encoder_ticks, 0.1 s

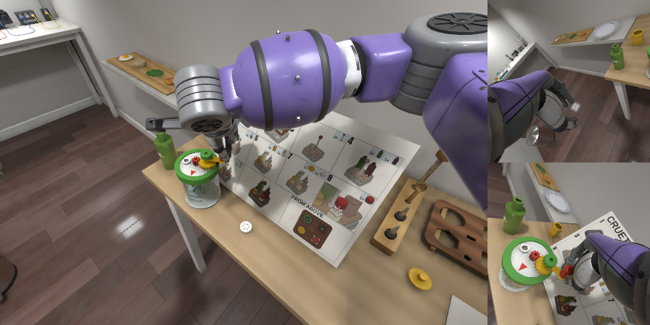R joints 106 25 -100 110 55 -93 100, 469 -48 1069, -3 -9 -100, 97 -26 -1, 1, tips 9 36 123, 23 59 126, 5 45 121, -10 43 56. L joints 123 89 -99 130 71 -73 48, 392 332 1153, 0 0 -100, -100 -8 0, 28, tips 15 -25 124, 24 -68 125, 6 -68 125, -10 -41 66. Torso joints 520. Base. Head -12 46. Camera 105 -17 1417, 68 -14 -72, -21 -98 0
3254,2333,913,3302,2679,992,3182,1,9,36,123,23,59,126,5,45,121,-10,43,56,3447,3064,917,3526,2851,1218,2596,28,15,-25,124,24,-68,125,6,-68,125,-10,-41,66,520,0,0,2048,1912,2571

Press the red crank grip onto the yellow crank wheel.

3254,2331,913,3300,2680,992,3181,2,8,34,123,23,59,126,5,47,121,-10,42,56,3447,3064,917,3526,2852,1218,2595,28,15,-25,124,25,-68,125,6,-68,125,-10,-41,66,520,0,0,2048,1912,2571
